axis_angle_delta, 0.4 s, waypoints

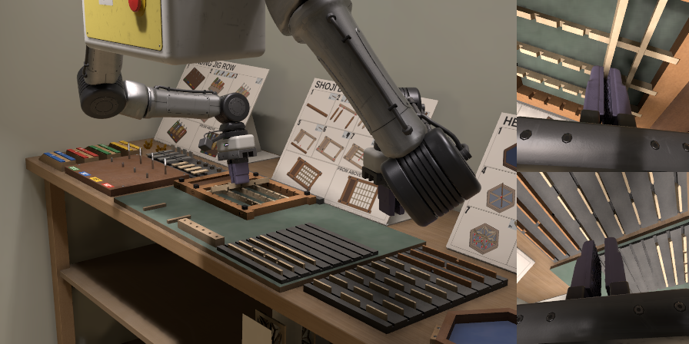R 305 -220 155, 0 1 -100, -96 27 0, 9. L 398 374 52, -4 -26 -96, -1 96 -26, 4. Base. Camera -652 -1125 581, 57 78 -27, 80 -59 -1

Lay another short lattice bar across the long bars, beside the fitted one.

right position: 0.0 0.0 0.0; gripper: 0.9
left position: 0.3 0.2 -0.2; rotation: -0.05 -0.11 0.99 1.2; gripper: 0.0
base: 0.0 0.0 0.0
